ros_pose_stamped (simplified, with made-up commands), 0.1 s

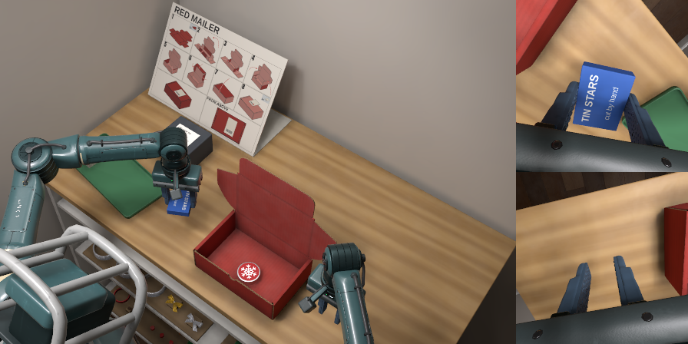R 483 -256 922, -1 0 -100, -3 100 0, 29. L 516 215 897, 0 0 -100, -50 87 0, 54. Base. Camera -123 -514 2141, 51 39 -76, 62 -78 1
right_pose: {position: {x: 0.4828, y: -0.2558, z: 0.9216}, orientation: {x: 0.015, y: -1.000, z: 0.002, w: 0.004}}
right_gripper: {position: 0.0292}
left_pose: {position: {x: 0.5160, y: 0.2152, z: 0.8965}, orientation: {x: -0.258, y: 0.966, z: 0.002, w: 0.001}}
left_gripper: {position: 0.0542}
base: {forward: 0.0000, left: 0.0000, turn_left: 0.000}

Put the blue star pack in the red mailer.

right_pose: {position: {x: 0.4828, y: -0.2558, z: 0.9216}, orientation: {x: 0.015, y: -1.000, z: 0.001, w: 0.003}}
left_pose: {position: {x: 0.5215, y: 0.1648, z: 0.8975}, orientation: {x: -0.182, y: 0.983, z: -0.002, w: 0.003}}
left_gripper: {position: 0.0498}
base: {forward: 0.0000, left: 0.0001, turn_left: 0.001}
